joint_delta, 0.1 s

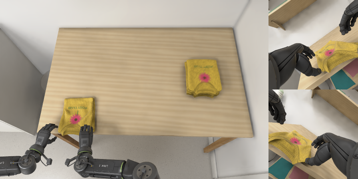R joints 72 38 -109 119 -10 -72 112, 516 -56 874, 48 19 -86, 87 4 49, 44, tips 12 11 104, 17 68 105, 3 68 105, -10 68 102, -23 69 92. L joints 68 46 -106 122 -13 -66 109, 513 95 875, 48 -19 -86, -87 4 -49, 44, tips 13 -11 104, 18 -67 105, 3 -68 105, -11 -67 102, -23 -70 92. Torso joints 713. Base. Camera 292 -361 1952, 40 6 -91, 6 -100 -4

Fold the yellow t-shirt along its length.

R462483484483401460522502t500499500i500501500m500501500r500501500l500501500 L458488492486395461527502t500501500i500499500m500499500r500499500l500499500 B500500500
